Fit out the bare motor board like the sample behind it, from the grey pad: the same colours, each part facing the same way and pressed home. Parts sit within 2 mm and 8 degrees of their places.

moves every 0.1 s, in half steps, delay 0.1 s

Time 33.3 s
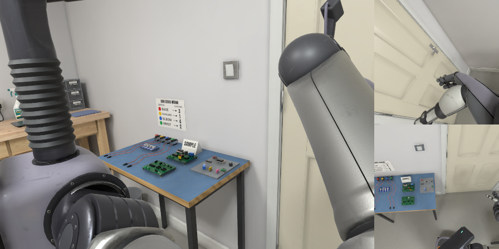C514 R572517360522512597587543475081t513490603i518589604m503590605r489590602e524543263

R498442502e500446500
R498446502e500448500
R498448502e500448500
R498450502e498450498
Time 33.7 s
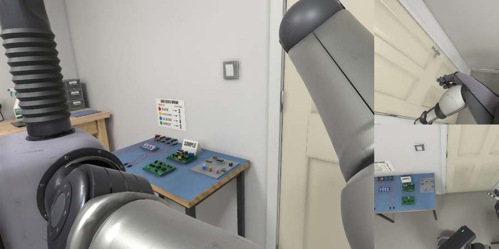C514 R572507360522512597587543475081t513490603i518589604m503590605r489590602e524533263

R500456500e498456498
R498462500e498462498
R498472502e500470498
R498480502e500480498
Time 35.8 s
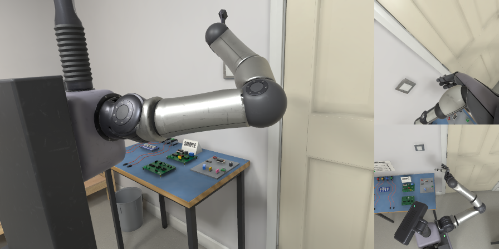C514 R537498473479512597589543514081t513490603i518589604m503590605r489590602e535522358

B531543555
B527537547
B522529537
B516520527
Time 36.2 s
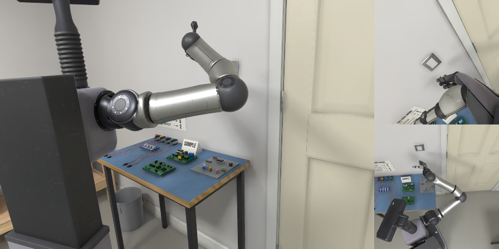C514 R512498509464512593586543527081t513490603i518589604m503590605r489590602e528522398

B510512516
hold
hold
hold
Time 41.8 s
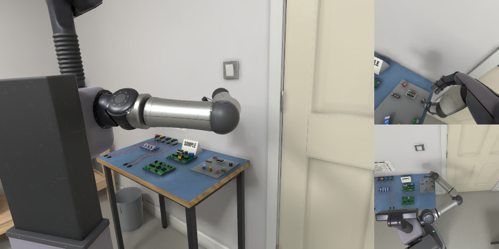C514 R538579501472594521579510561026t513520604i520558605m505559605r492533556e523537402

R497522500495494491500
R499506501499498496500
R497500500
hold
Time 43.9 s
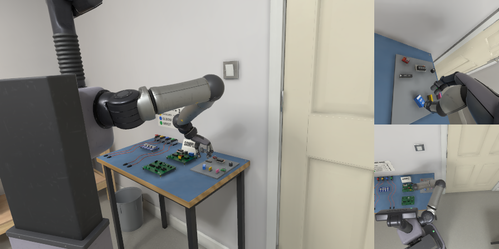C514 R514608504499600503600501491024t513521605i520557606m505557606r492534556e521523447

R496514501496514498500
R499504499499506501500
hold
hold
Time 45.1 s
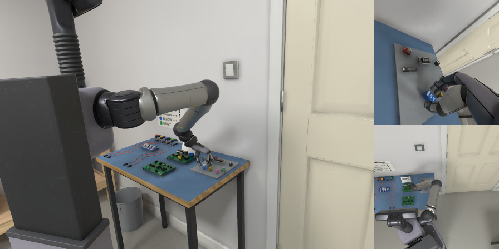C514 R514618504500600500599500483024t513521605i520557606m505557606r492534556e518527455

R497504500
hold
Rt500505500i500494500m500495500
Rt500506500i500493500m500494500
Rt500506500i500493500m500494500
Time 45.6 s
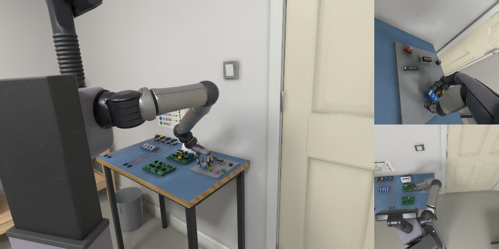C514 R514619504500600500599500483022t513522605i520556606m505556606r492534556e517528456

Rt500506499i500493499m500494499
Rt500505499i500493499m500494499
Rt500502499i500498499m500499499
Rt500506498i499497499m500498499r500500499
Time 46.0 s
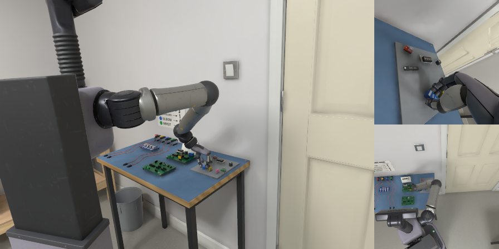C514 R514619504500600500599500483010t513527605i520549606m505550606r492534556e517528456

Rt501510497m500497498r500500497
Rt501509498i499496499
hold
Rt501507498i499495498r500500498
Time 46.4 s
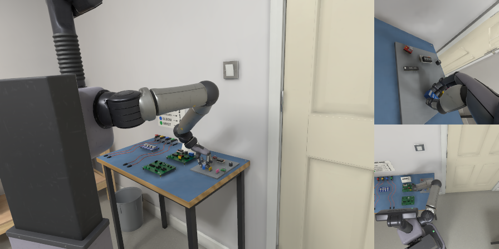C514 R514619504500600500599500483009t513528604i520549606m505550605r492534553e517528456

Rr500500498
hold
Rr500500498
hold
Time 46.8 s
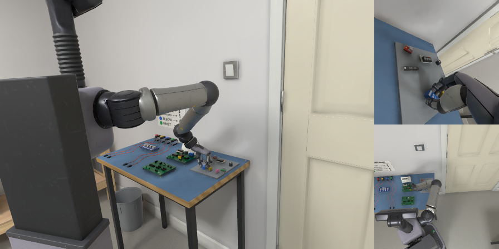C514 R514619504500600500599500483009t513527604i520549605m506550605r492534551e517528456

R499492499
R499482499r500501499
R499470499
R496464501499498499500
R484462504499492499500i500496499r499501499
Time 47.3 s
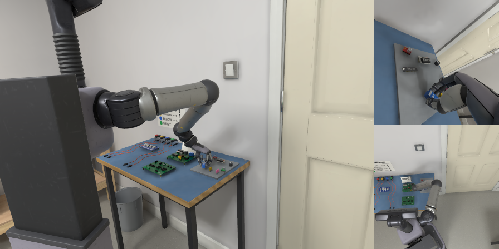C514 R514617504500600500599500483009t513527604i520549605m506550605r492534549e518527455

R466464507500480500500
R436474513500460500500
R406486520500442500500e488490519
R375494527500422500500e476494539
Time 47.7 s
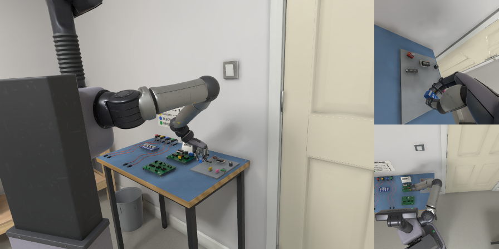C514 R509611506500600500600500495009t513527604i521549606m506550605r491535548e518523455

R357498532500412500500e469494548
R359500531500414503500
R373504526499422501500
R405508518499442501500
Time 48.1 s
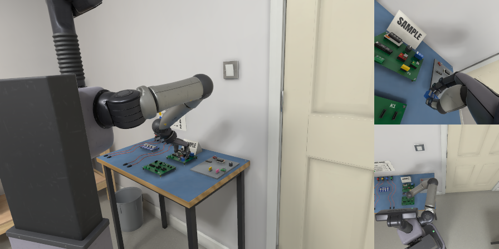C514 R486610511500600499590500544009t513527604i521549606m506550605r491535548e512522463

R436514511500460500500
R467516506501480501500
R486514502
hold
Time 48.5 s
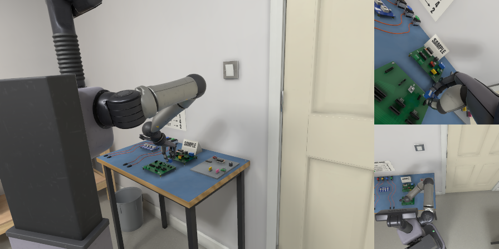C514 R473612514500600499574501568009t513527604i521549606m506550605r491535548e507522469

hold
hold
R500504497501498501500
R500510494503496503500
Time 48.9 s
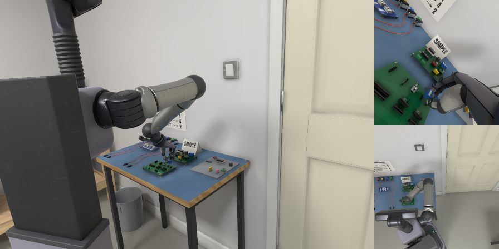C514 R472614514499600499573501568009t513527604i521549606m506550605r491535548e507523469

R500514494
R500512497
R500510500
R497508500t502508498
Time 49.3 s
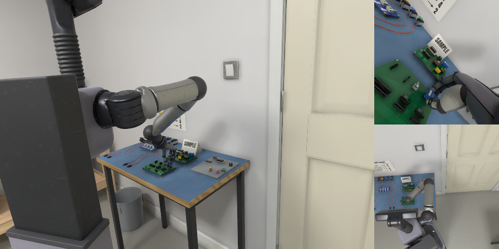C514 R472616513498600501572501569009t513527604i521549606m506550605r491535548e508524469

R497508500
R499506499
hold
hold
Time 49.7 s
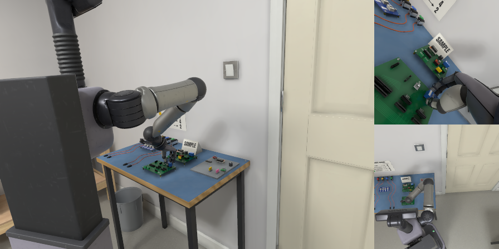C514 R472617513498600501572501569009t513527604i521549606m506549605r491535548e508525469

hold
R497504500t502517494i498491496m499493497
Rt504530486i496484493m499487494r500500501
R499508499t506538477i495480490m499482490r501500500
R500512500i496480490r500501499
R500516500
R500520500
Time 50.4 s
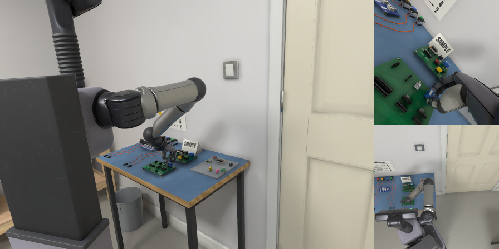C514 R472618513498600501572501569007t513529604i520548605m504549605r492536548e507525469

R500520500i495479490r500500499
hold
R500508500
R499498499e506500495
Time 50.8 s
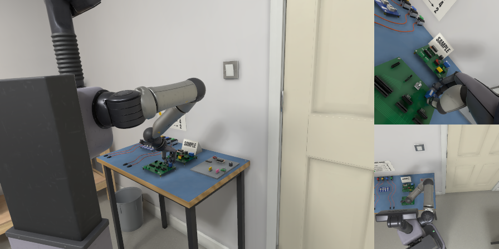C514 R472618513498600502572500569006t513529604i521548605m504548604r491536547e507526470

R499494499e507498493
R500492500
hold
hold
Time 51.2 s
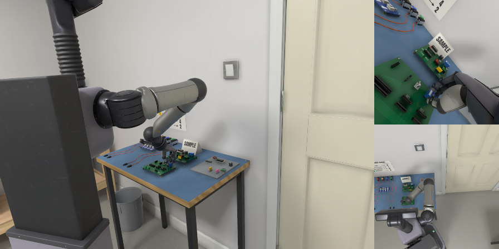C514 R472618513498600500572501569007t513529604i521548605m504548605r491536547e508526469

R499496499t504535480i495482491m501484491
Rt502525489i497488494m501489494
R499498499t501509497i499496498m501496498
Rt500499500i500501500m500501500
Rt500498500i500502500m499502500
R497498500t500498500i500503500m499503500
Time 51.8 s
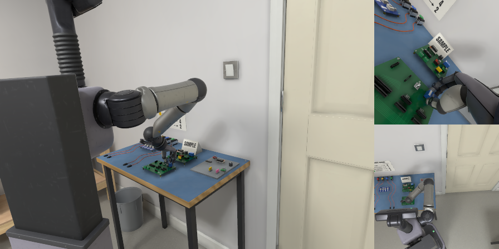C514 R473618513498600501572501569009t513527604i521549605m504549605r491536547e508526469

Rt500497500i500504500m499504500
Rt500497500i499505500m500505500r500499504
Rm501503500
R499498499t500497500i499504500m502503500r500499504
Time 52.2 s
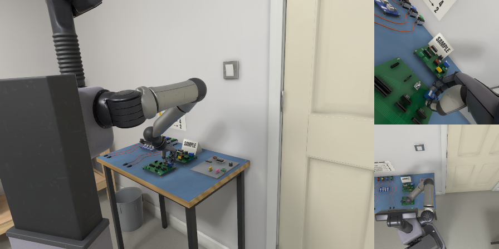C514 R472617513498600501572501569017t513524604i521553605m503554605r491536548e508526469

R499490499r500499504
R499484499m501502500r500499504
R497478500r500499504
R500478500t500498500i500502500m500502500
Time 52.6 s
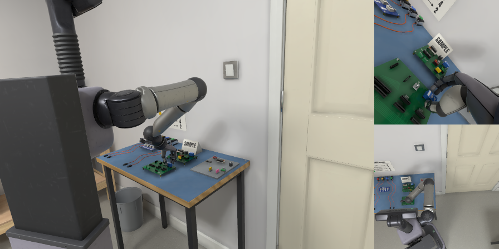C514 R473616513498600501572501569023t513521604i520557605m505557605r491534553e508525468

R510474502
R525474504
R554478505499498499500
R583486507500496497500
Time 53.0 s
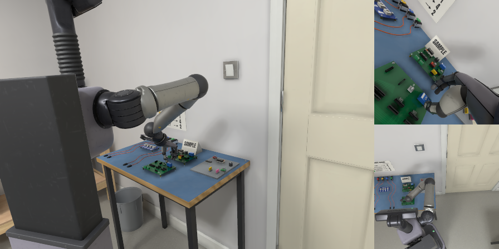C514 R475611514498600501572501570026t513520604i520559605m505558605r491534556e511521464

R610494509500494497500e548494425
R627498513500494500500
R635500513500494500500
R637498514500494500500
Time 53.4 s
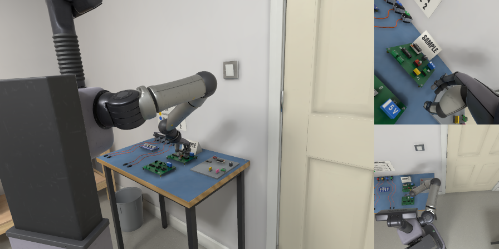C514 R492611515499600500570501572026t513520604i520559605m505558605r491534556e517520454

R635498513500494497500
R635498513500496497500
R626498511500496497500e512506469
R610498509500496497500
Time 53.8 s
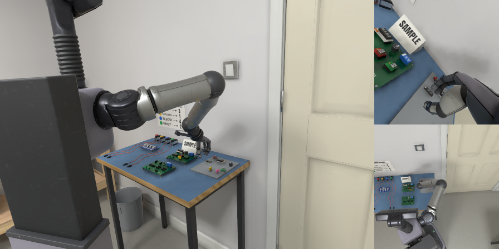C514 R517611518499600500567501574026t513520604i520559605m505559605r491534556e522520444

R580500507
R552502506500498500500
R525502504
R510500502
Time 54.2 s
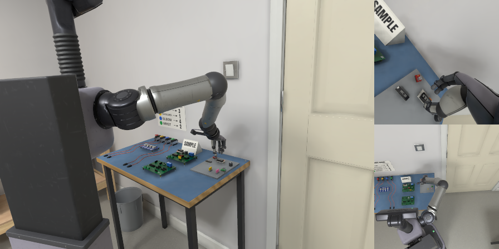C514 R534611519500600500566500575026t513520604i520559605m505559605r491534556e522520442

hold
hold
hold
R497508500
R496520498
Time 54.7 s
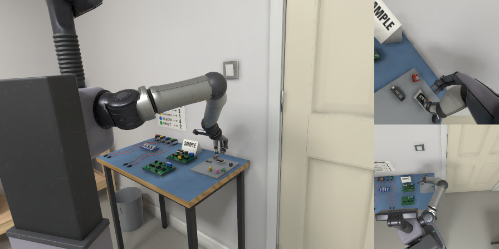C514 R536611519500600500565501576026t513520604i520559605m505559605r491534556e522520442

R497530500
R499534499
R499528499
R499522499
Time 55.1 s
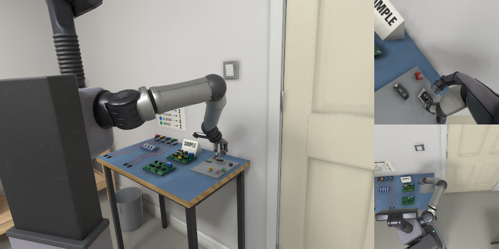C514 R535616519500600500565501576026t513520604i520559605m505559605r491534556e522523444

R497512500501500499500
hold
hold
R499498499t500504500i500496500m500496500
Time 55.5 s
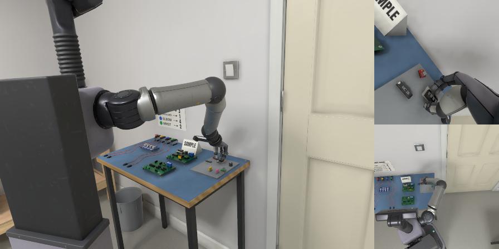C514 R535619519500600500565500576026t513520604i520559605m505559605r491534556e522524446

Rt500505500i500495500
Ri500495500m500496500
Rt500504500i500494500m500496500
Rt500501500i500494500m500496500
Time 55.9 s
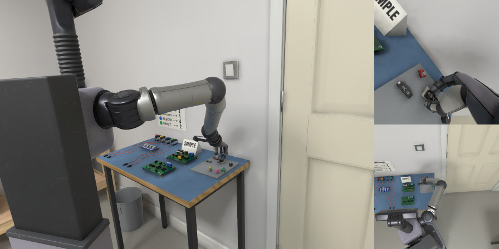C514 R535619519500600500565500576019t513524604i520555605m505555605r491534556e522525446

Rt500498500i499494500m501500500
Ri499493500m500501500
Rt500505499i499497499m500498499r500500499
Rt500509498i499496498m499495499r500500498
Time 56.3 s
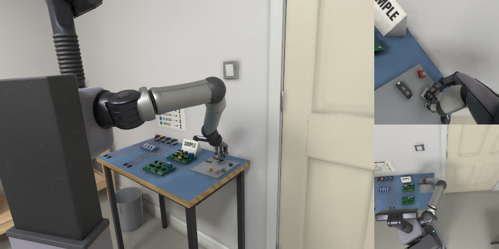C514 R535619519500600500565500576017t513522604i520550606m506554605r491534556e522524445

Rr500500497
hold
Rr500500498
Rr500500498
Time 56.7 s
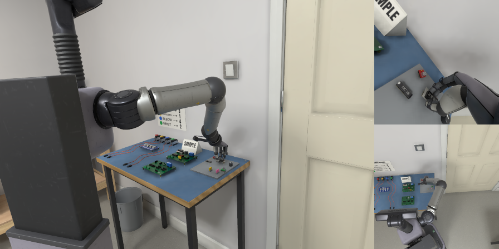C514 R535619519500600500565500576015t512524604i520550606m505553606r491534553e522524445

Rr500500498
hold
Rr500501498
R499498499
R499492499
R499484499
R497472500r500501499
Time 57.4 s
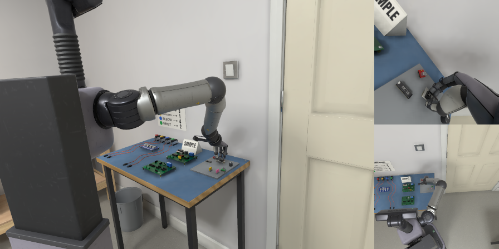C514 R535619519500600500565500576014t512524604i520550606m505552605r491535549e522524445

R496462501500502500500
R490460501500508500500
R482464501500520500500
R462474503501542499500e494496517
